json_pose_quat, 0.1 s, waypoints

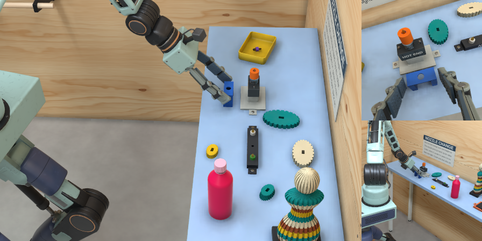R 497 367 761, 66 14 -74, 22 -98 1, 67. Base. Camera 797 -709 1723, -26 67 -69, 95 32 -5
{"arm": {"position": [0.497, 0.367, 0.761], "rotation": [0.037, -0.926, -0.104, -0.362], "gripper": 0.067}, "base": [0.000, 0.000, 0.000]}

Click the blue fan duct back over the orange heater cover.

{"arm": {"position": [0.507, 0.369, 0.750], "rotation": [0.038, -0.926, -0.105, -0.362]}}
